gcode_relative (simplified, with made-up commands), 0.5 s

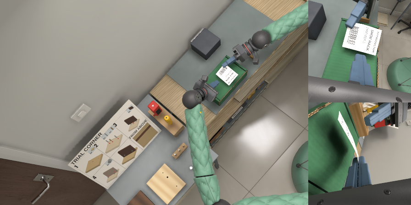R 834 -22 133, 46 84 -28, 13 25 96, 0. L 817 86 152, -12 -76 -64, -99 17 -1, 0. Base. Camera 488 527 1751, 32 -12 -94, -81 -55 -21

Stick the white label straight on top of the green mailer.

T1 G91 G1 X5.9 Y0.3 Z-22.1 A0.4 B0.2 C3.2 S0.0
T2 G91 G1 X-32.0 Y-43.7 Z-35.1 A0.6 B-0.2 C0.6 S0.0
